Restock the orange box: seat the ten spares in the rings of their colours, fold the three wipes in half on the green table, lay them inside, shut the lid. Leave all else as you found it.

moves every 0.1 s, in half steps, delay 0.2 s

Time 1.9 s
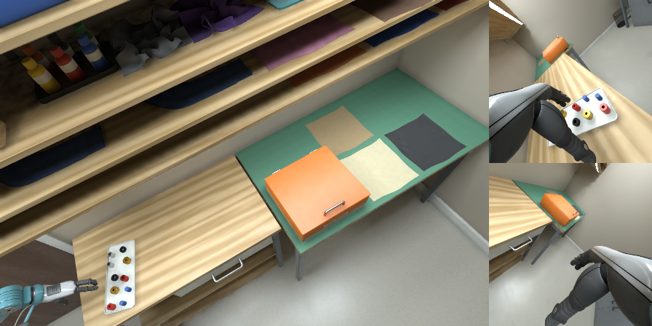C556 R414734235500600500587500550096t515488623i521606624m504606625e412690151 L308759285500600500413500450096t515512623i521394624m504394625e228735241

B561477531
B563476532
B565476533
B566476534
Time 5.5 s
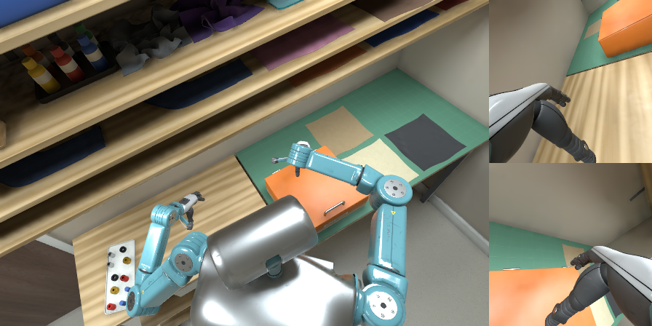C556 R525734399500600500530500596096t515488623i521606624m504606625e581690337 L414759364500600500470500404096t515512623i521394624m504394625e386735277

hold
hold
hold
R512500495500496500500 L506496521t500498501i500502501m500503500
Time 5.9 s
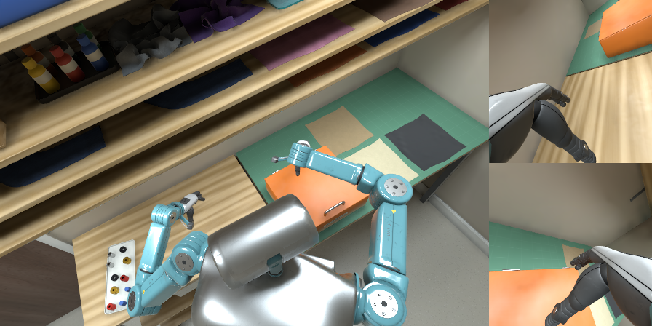C556 R525734399500600500529500596096t515488623i521606624m504606625e581690337 L414759364500600500471500404096t515512623i521394624m504394625e386735276

R522498486500492500500 L514492545499498497500t500492501i500508501m500508500
R537498480500488500500 L525488572499494493500t500489501i500511501m500512500
R548498475500486500500 L534486590498494490500t500488500i500513500m500512500
R553498473500484500500 L543482595497492492500t500488500i500511500m500512500
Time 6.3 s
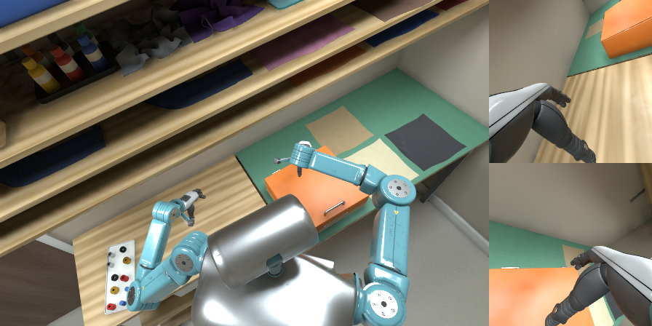C556 R528733398500600500527500596096t515488623i521606624m504606625e584690335 L415759368501600500471500404096t515509624i521398625m504397625e384735282

R552496472500484500500 L551482592497492492500t500488500i500511500m500512500
R552496472498484499500 L561482585498492490500t500487500i500512500m500512500
R552496472498482499500e559496458 L570482579499492488500t500495500i500502500m500501500
R554498471499482502500e556494454 L582480565501492485500t501484498i500509499m500504499e530502593
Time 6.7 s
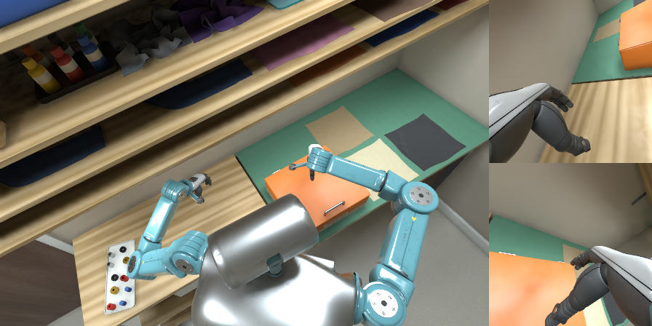C556 R539733392500600500515499599096t515488623i521606624m504606625e599691327 L425755389508600497477499403061t515492624i521416626m504415625e380732313

R554496471499484502500 L591480551500494482500t500498500i500503500m500504500e546518578
R553496470500484500500 L600482533499496479500t500493500i500507500m500505500
R552496472500484500500 L603484522499496479500t499504500i500499500
R552498472498484499500 L604484511496496480500t499503500
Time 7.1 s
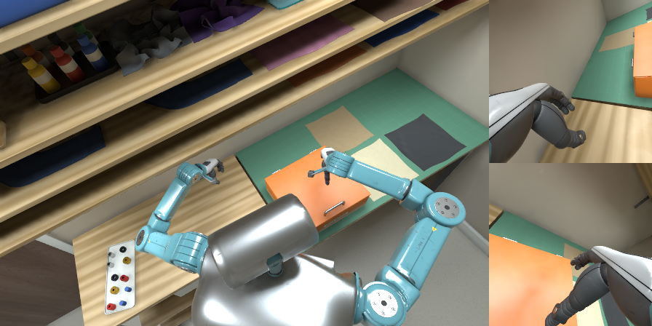C556 R551732386500600500502500600096t515488623i521606624m504606625e611690317 L443751402518598496482500402044t516481624i521423625m504421625e388734330

R553496473500484500500 L605484505498496481500
R552496472500482500500 L605486496498496481500
R553498470500482500500 L604486489498496481500
R552498472498484499500 L603488481498496481500
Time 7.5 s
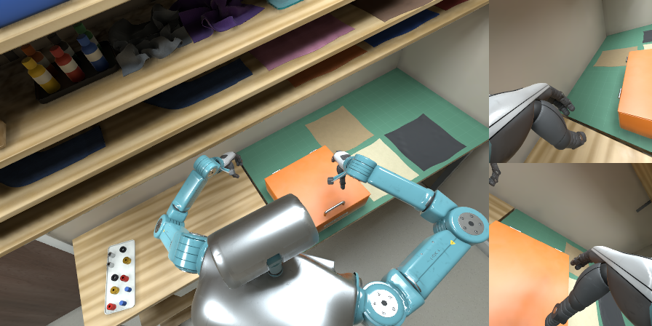C556 R560731381500600500492500600096t515488623i521606624m504606625e618691308 L463748404530595495485500401046t515484624i521422625m504422625e398738338

R553496473500484500500 L601492476499496479500
R553496473499484502500 L599496466498494477500
R553498470499484502500 L595498457496494476500
R552498472500484500500 L592502449497492474500
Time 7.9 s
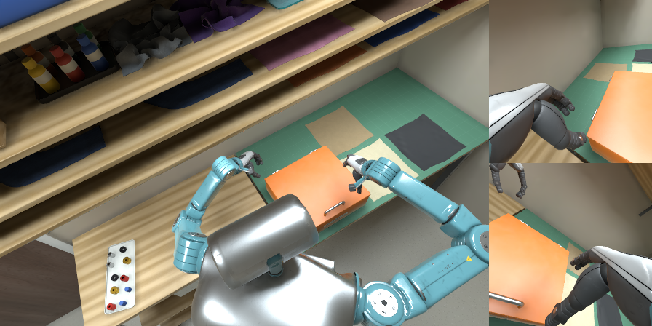C556 R573731374500600501478499597096t515488623i521606624m504606625e626691293 L487745400545589495488501401047t515484624i521422625m504422625e416746342

R552496472500484500500 L587504445500490473500
R552496472498484499500 L584508439500490473500
R553496470498484499500 L582508433499492475500
R552496472500482500500 L579510430501492476500e546534438
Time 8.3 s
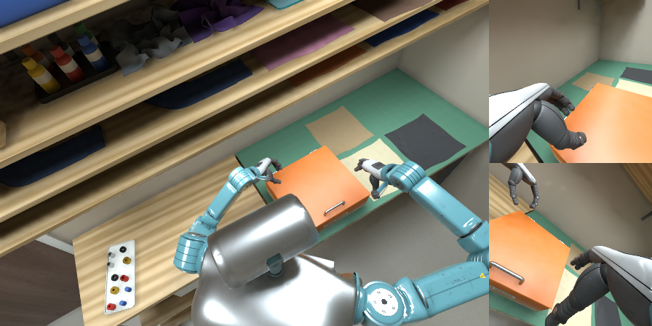C556 R584730368500600500466500594096t515488623i521606624m504606625e629691282 L507745389561579497495501400047t515484624i521422625m504422625e428755335

R553498473500482500500 L575512425501492476500e528524447
R553498473500484500500 L570514421500492478500e513518455
R552496472500484500500 L566516419500492478500e507510468
R545496476500484500500 L557516425499494479500e501506480
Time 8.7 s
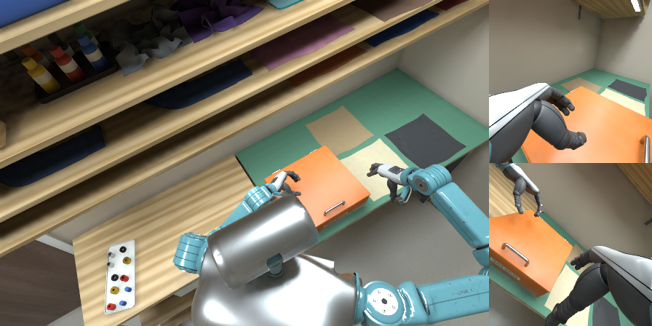C556 R593729363500600500456500590096t515488623i521606624m504606625e630690275 L522747376573569501500501400047t515484624i521422625m504422625e435759325

R539498479498488499500 L543514434499496484500e500504487
R529500485498492499500 L531512451499496488500e504504482
R520500487500494500500 L522508464500496491500e507506477
R511500492500496500500 L511504481e504504482
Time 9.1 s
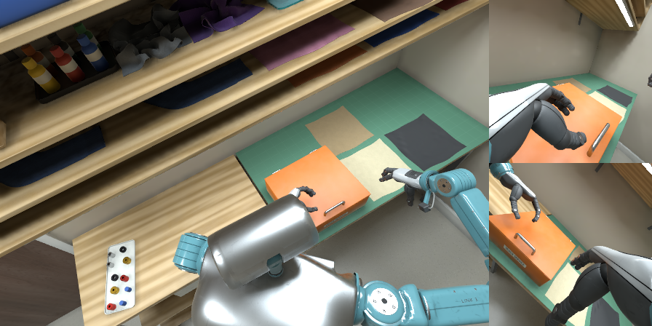C556 R603729357500600500447500585096t515488623i521606624m504606625e631690269 L535749361581558505505501400047t515484624i521422625m504422625e436761320

L504502493
hold
R499500502
hold
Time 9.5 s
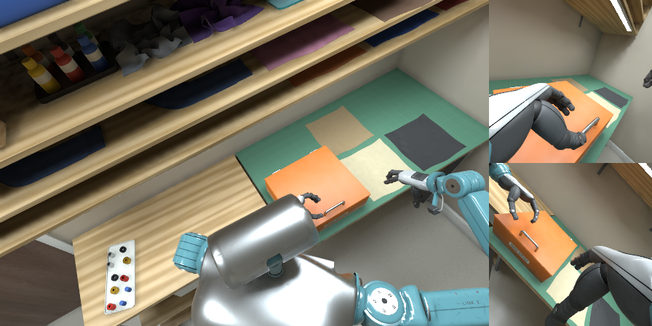C556 R606729356499600500444500583096t515488623i521606624m504606625e631690267 L538750356584555506507500400047t515484624i521422625m504422625e437762316

L502502501
L505504503
L508506502
L509508500
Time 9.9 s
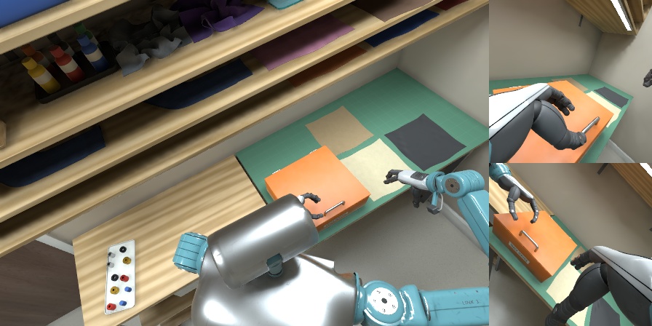C556 R606729356500600500444500583096t515488623i521606624m504606625e631690267 L538751356583555506507500400047t515484624i521422625m504422625e437762317

L509508500
L508508502
L510508503
L510508503
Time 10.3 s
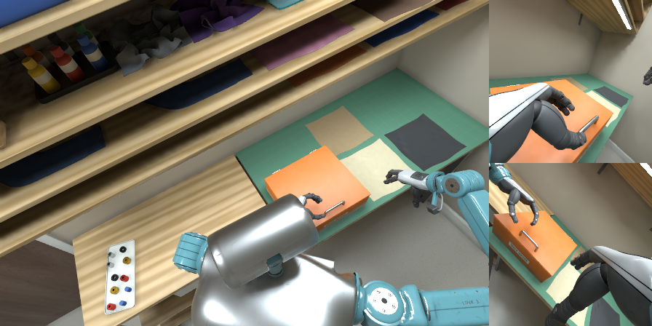C556 R606729356500600500444500583096t515488623i521606624m504606625e631690267 L540752356583555506507500400047t515484624i521422625m504422625e438762316

L509508500
L509506500
L509506500498502499500
L508508502
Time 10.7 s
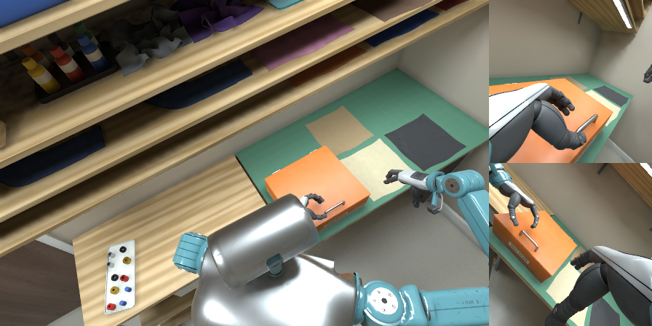C556 R606729356500600500444500583096t515488623i521606624m504606625e631690267 L542754356583555506507500400047t515484624i521422625m504422625e440762316

L507508504500500500500
L508508502
L509508500
L509508500
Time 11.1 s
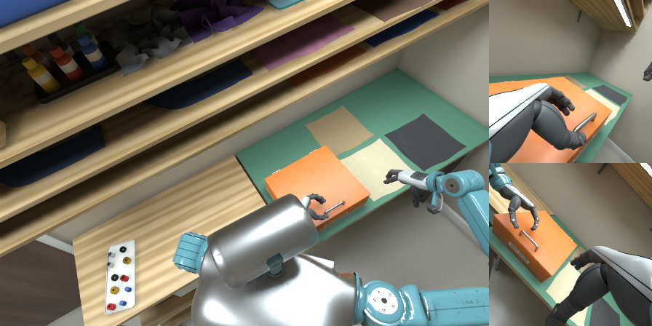C556 R606729356500600500444500583096t515488623i521606624m504606625e631690267 L543755357584555505506500400047t515484624i521422625m504422625e440762316

L511508501
L510508503
L508508502
L508506502
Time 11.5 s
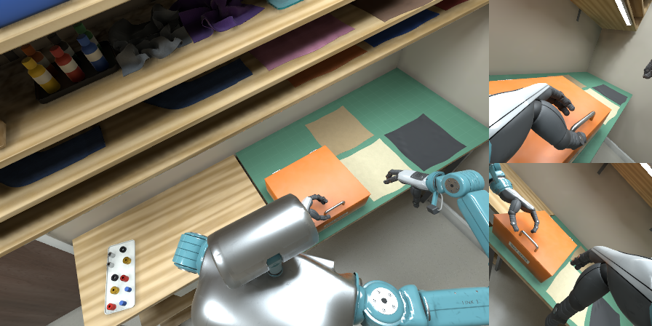C556 R606729356500600500444500583096t515488623i521606624m504606625e631690267 L546757357584555505506500400047t515484624i521422625m504422625e442762315

L509506500
L509508500
L509508500
L508508502
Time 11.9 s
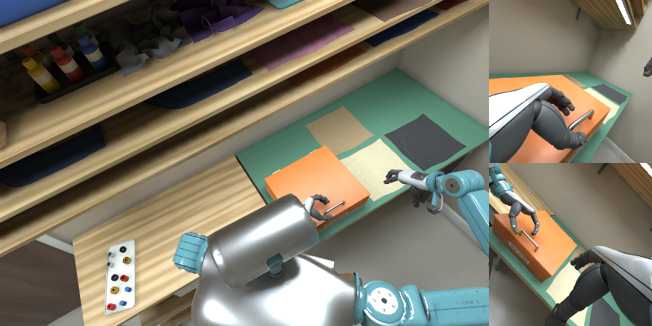C556 R606729356500600500444500583096t515488623i521606624m504606625e631690267 L547759357584554505506500400047t515484624i521422625m504422625e443762315

L508508502e504500506
L508506502
hold
hold
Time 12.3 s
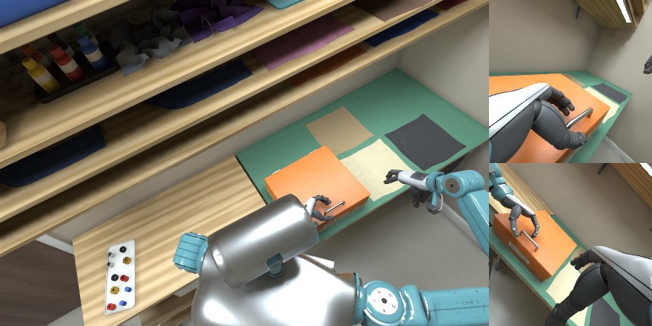C556 R606729356500600500444500583096t515488623i521606624m504606625e631690267 L549761357584555505506500400047t515484624i521422625m504422625e444762316

hold
Lt500496500i500504500m500504500
Lt500495500m500505500
Li500505500m500505500
Lt500496500i500504500m500505500
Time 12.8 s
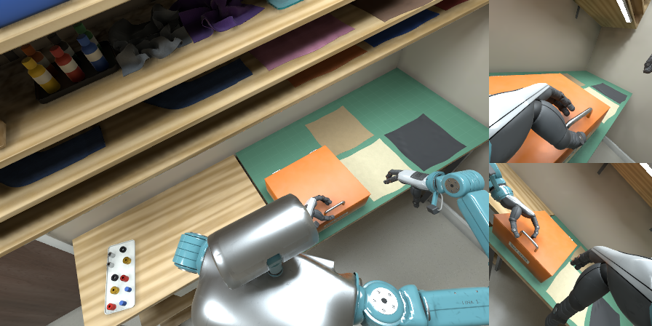C556 R606729356500600500444500583096t515488623i521606624m504606625e631690267 L549760357584554505506500400041t515481624i521425625m504425625e444762316

Lt500497500i500504500m500505500
Lt500497500i500504500m500505500
Lt500497500i500504500m500505500
Lt500496500i500504500m500505500
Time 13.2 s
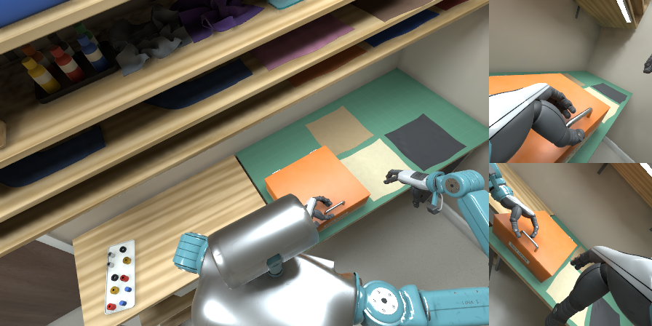C556 R606729356500600500444500583096t515488623i521606624m504606625e631690267 L549761357584555505506500400033t515478624i521429625m504431625e444762316

Lt500496500i500504500m500505500
Lt500496500i500504500m500505500
Lt500496500i500504500m500505500
Lt500496500i500504500m500505500
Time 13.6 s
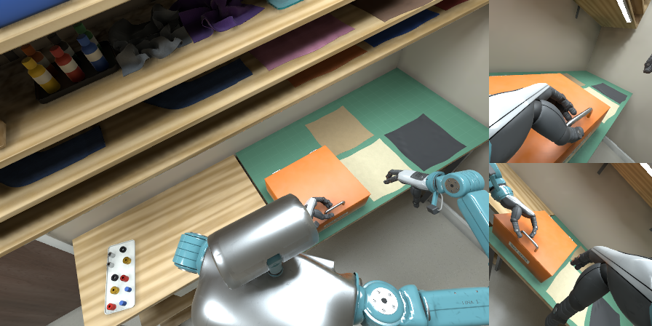C556 R606729356500600500444500583096t515488623i521606624m504606625e631690267 L549761357584555505506500400022t515473624i521435625m504438625e444762316

Lt500496500i500504500m500505500
Lt500496500i500505500m500505500
Lt500496500i500505500m500505500
Lt500496500i500499500m500505500
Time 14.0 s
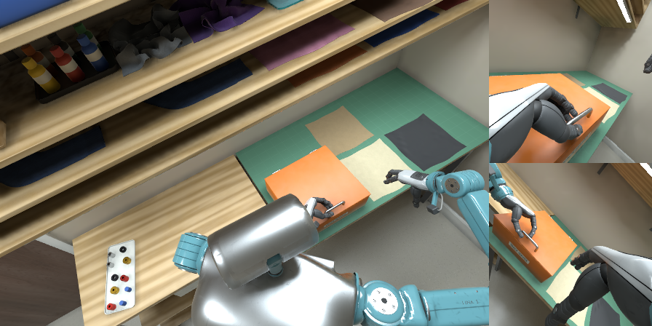C556 R606729356500600500444500583096t515488623i521606624m504606625e631690267 L549761357584555505506500400013t515469624i521439625m504443625e444762316

Lt500496500m500504500
Lt500497499i500505499m500501499
Lt501484494i499516495m500504497
Lt503473488i499523491m500507495
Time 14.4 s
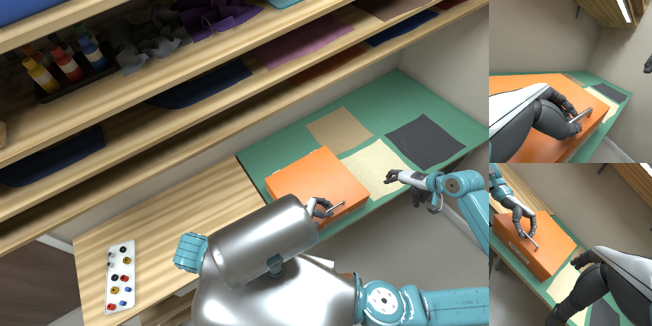C556 R606729356500600500444500583096t515488623i521606624m504606625e631690267 L549761357584555505506500400006t515465624i521439626m504449625e444762316

Lt503470486i499524489m500508495
Lt503468484i497525488m501506497
hold
Lt504470485
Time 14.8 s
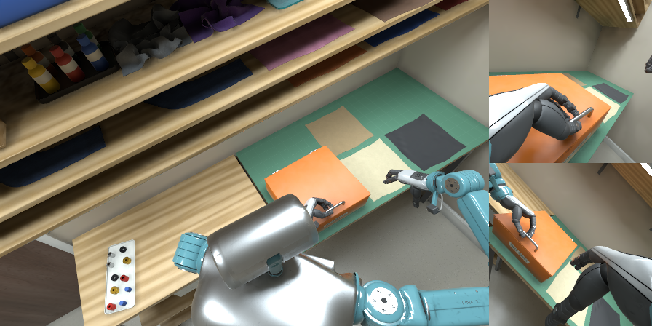C556 R606729356500600500444500583096t515488623i521606624m504606625e631690267 L549761357584555506507500400000t516463623i521441626m504456620e444762315

Lt503471485i500526487
hold
Lt501475487i500521490m500502500
Lm500502499
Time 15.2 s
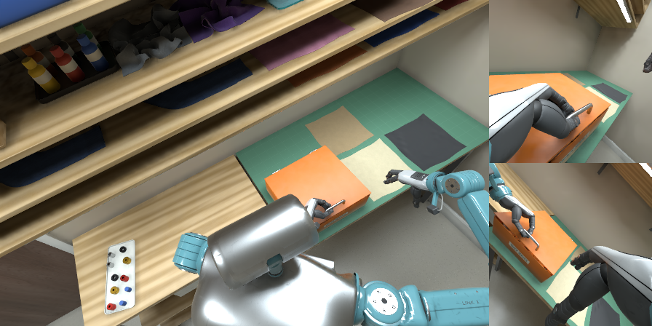C556 R606728356500600500444500583096t515488623i521606624m504606625e631690267 L550761356583555506507500400000t520456621i521446624m505458620e445762315

L498494508499502497500
L497488510497502496500
L495480511494502495500
L494472513492500494500t500474486
L495470515490500493500
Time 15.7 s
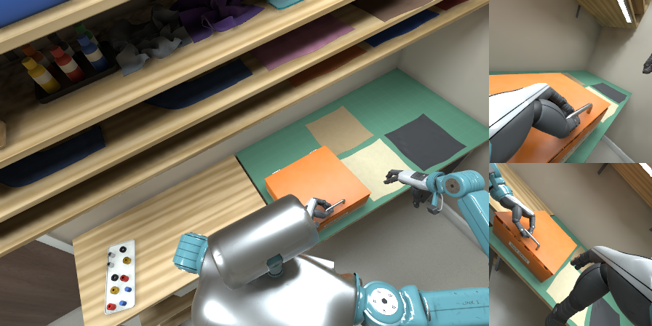C556 R606728356500600500444500583096t515488623i521606624m504606625e631690267 L550759356584554504506498400000t520456621i520447624m505459619e445762316

L495468515490500493500
L493468514489500495500i500521489
L492470516489502495500e503494521
L492470516490502493500e501494525
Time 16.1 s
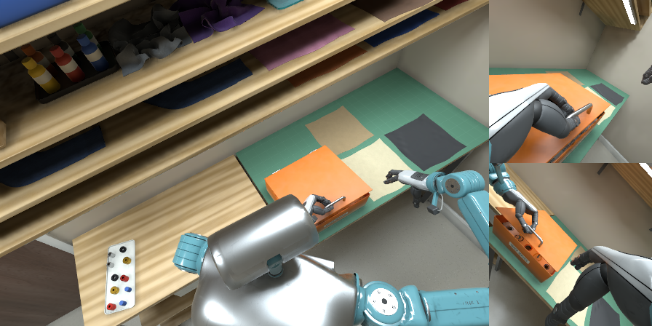C556 R606728356500600500444500583096t515488623i521606624m504606625e631690267 L549753357587550501507490401000t520456621i520447624m505459619e447762317

L492470516490500493500e498492532
L493470519488500492500e494488544
L491470518488500492500e491484551
L491470518490500493500e488482552
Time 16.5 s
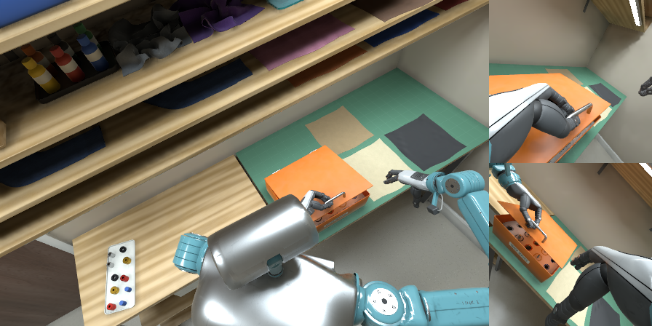C556 R606729356500600500444500583096t515488623i521606624m504606625e631690267 L548747359589546497506482402000t520456621i520447624m505459619e447760323

L491472518490502493500e490484542
L490472520490502493500e492484539
L490472520490500493500e490480544
L490472520489500495500e485476548
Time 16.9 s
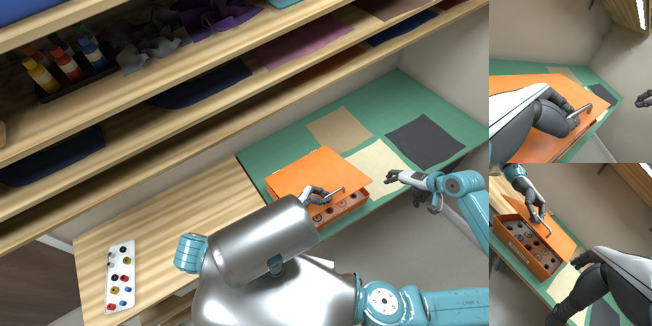C556 R606728356500600500444500583096t515488623i521606624m504606625e631690267 L547741361590542494505475403000t520456621i520446624m505459619e446758330

L490474520487502494500e482474549
L489474522488502492500e481474548
L489474522490500493500e480472546
L489474522490500493500e485476535
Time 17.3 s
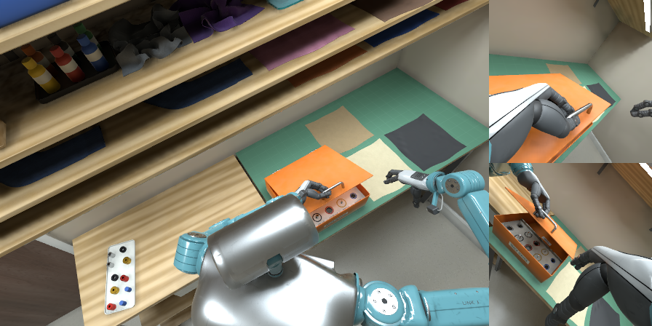C556 R606728356500600500444500583096t515488623i521606624m504606625e631690267 L546736363592538490504467406000t520456621i520446624m505459619e445753338

L489476522490500493500e489484522
L489478522490500493500
L490480520492500494500
L492486516494502495500
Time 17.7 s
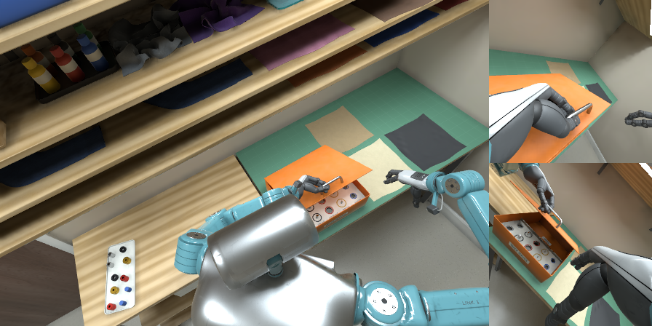C556 R606728356500600500444500583096t515488623i521606624m504606625e631690267 L545730366594533488502460408000t520456621i520446624m505459619e443749345

L493490514495502496500
hold
hold
L497502505500500500500
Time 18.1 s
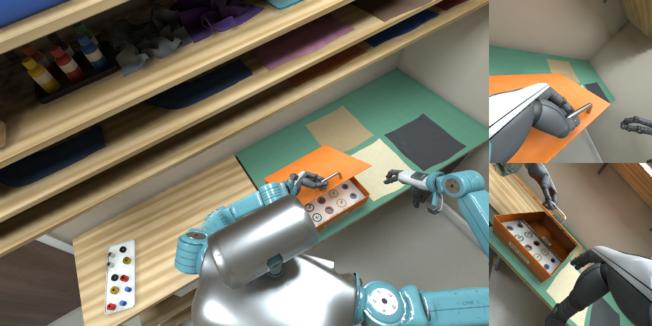C556 R606729356500600500444500583096t515488623i521606624m504606625e631690267 L543726368594529486500455411000t520455621i520446624m505459619e442748347

hold
hold
L494492513495500496500
L489482522490500493500
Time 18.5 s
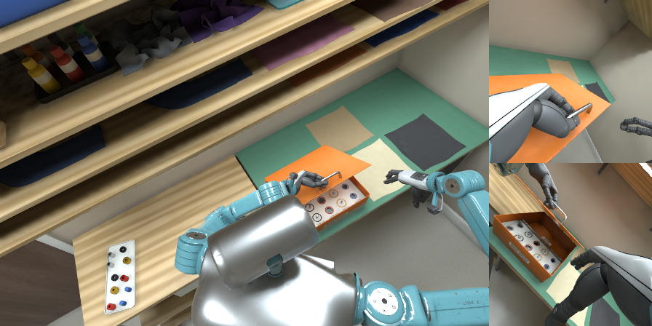C556 R606729356500600500444500583096t515488623i521606624m504606625e631690267 L543726368594530486501455411000t520455621i520446624m505459619e442748347

L482470531485500490500
L478462540481500489500
L475460546478500487500
L475462546478500487500
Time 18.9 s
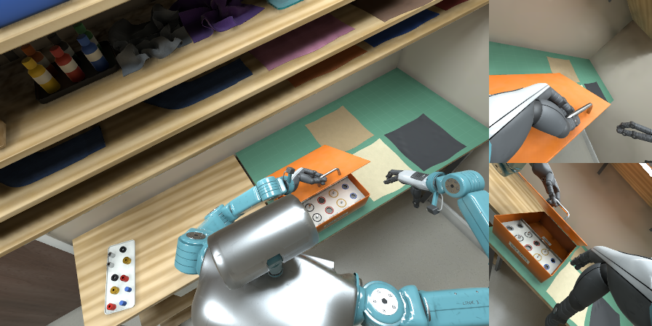C556 R606728356500600500444500583096t515488623i521606624m504606625e631690267 L542722371595525484499449414000t520455621i520446624m505459619e442747348

L474464548479500488500
L474466549479500488500
L473468551478500485500
L471470550478500485500e486486515
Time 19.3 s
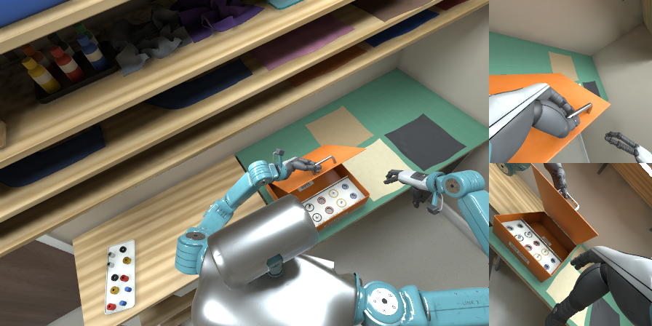C556 R606729356500600500444500583096t515488623i521606624m504606625e631690267 L538713379597514481494436423000t520455621i520446624m505459619e442743352

L470472552478500487500e486484515
L469474554478500487500
L469478554478500487500
L469480554479498488500
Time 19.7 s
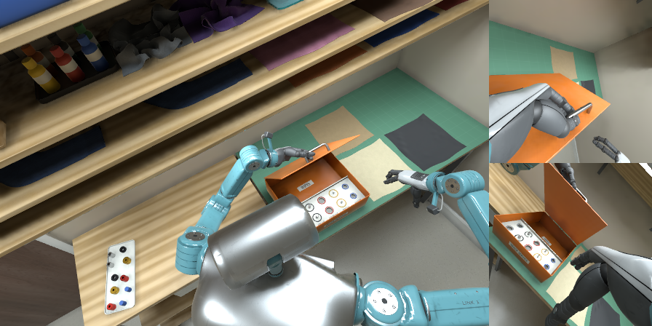C556 R606728356500600500444500583096t515488623i521606624m504606625e631690267 L532705390598501479487425436000t520455621i520446624m505459619e440739357

L469484554481498489500
L469486554481500489500
L468488556485500490500
L468490556488498492500t500476487
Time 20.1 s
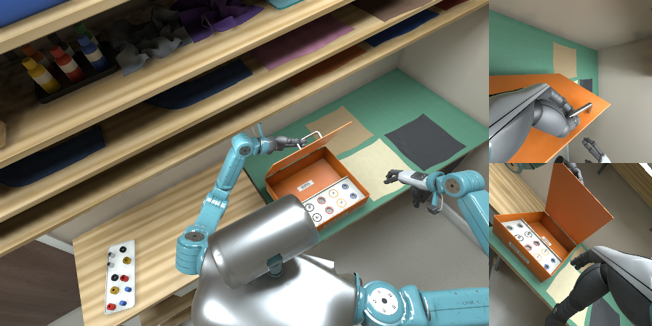C556 R606729356500600500444500583096t515488623i521606624m504606625e631690267 L527701399598491480482418446000t520455621i520446624m505459619e439737359

L467492557490498493500
L467494557492500494500
L466496555493500492500i499523489
L467498553493498492500
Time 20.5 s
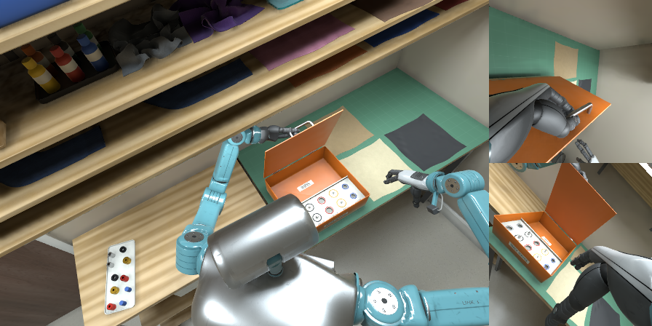C556 R606729356500600500444500583096t515488623i521606624m504606625e631690267 L520698411597484481477414455000t520454621i520446625m505459619e438732363

L472500549494498495500
L475500541495498496500m500501501
L481500531
L485500522500498496500
